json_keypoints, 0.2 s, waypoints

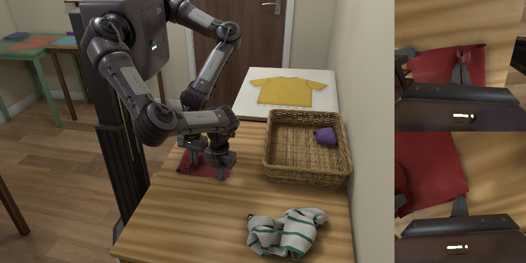R 373 -117 13, 0 0 -100, 98 -20 0, 0. L 254 -69 33, 0 0 -100, -98 19 0, 3. Base. Camera 620 -1000 820, -29 79 -54, 95 30 -8
{"right": {"points": [372.5, -116.9, 133.2, 362.7, -114.7, 13.2, 382.3, -118.6, 13.2]}, "left": {"points": [254.0, -68.7, 153.3, 242.8, -66.7, 33.3, 265.0, -71.1, 33.3]}, "base": [0.0, 0.0, 0.000]}

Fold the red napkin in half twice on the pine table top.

{"right": {"points": [371.6, -117.6, 130.7, 361.8, -115.2, 10.6, 381.9, -119.2, 10.7]}, "left": {"points": [261.0, -69.5, 135.2, 229.5, -64.2, 15.4, 291.0, -76.2, 15.0]}, "base": [0.1, -0.6, 0.000]}
